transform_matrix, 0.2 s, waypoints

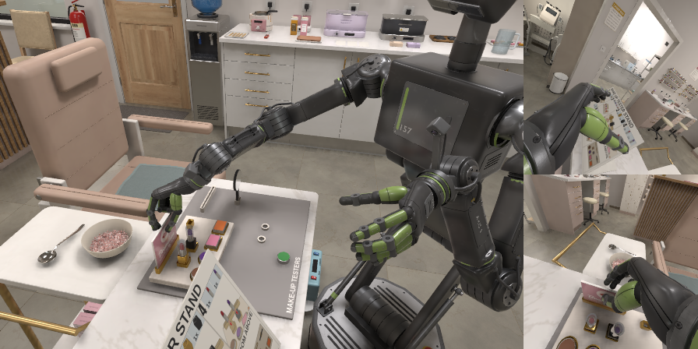R 700 -265 135, 37 27 -89, 67 -74 6, 16, tips 15 31 124, 24 62 125, 7 62 126, -10 40 65, -22 40 58. L 506 151 379, 79 -54 -29, -60 -78 -17, 96, tips 15 12 123, 21 -106 124, 4 -106 125, -13 -107 122, -28 -104 102. Base. Camera 860 415 738, -47 -69 -56, -84 55 2
right matrix: 0.641 0.672 0.372 0.700 0.617 -0.739 0.271 -0.265 0.457 0.056 -0.888 0.135; gripper: 0.016; thumb: 0.015 0.031 0.124; index: 0.024 0.062 0.125; middle: 0.007 0.062 0.126; ring: -0.010 0.040 0.065; little: -0.022 0.040 0.058
left matrix: 0.134 -0.599 0.790 0.506 -0.304 -0.783 -0.542 0.151 0.943 -0.168 -0.287 0.379; gripper: 0.096; thumb: 0.015 0.012 0.123; index: 0.021 -0.106 0.124; middle: 0.004 -0.106 0.125; ring: -0.013 -0.107 0.122; little: -0.028 -0.104 0.102
base: 0.000 0.000 0.000

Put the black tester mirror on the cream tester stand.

right matrix: 0.641 0.672 0.372 0.700 0.617 -0.739 0.271 -0.265 0.457 0.056 -0.888 0.142; index: 0.024 0.063 0.126; middle: 0.007 0.063 0.126; ring: -0.010 0.041 0.065; little: -0.022 0.040 0.059
left matrix: 0.133 -0.599 0.790 0.506 -0.304 -0.783 -0.542 0.151 0.943 -0.168 -0.286 0.379
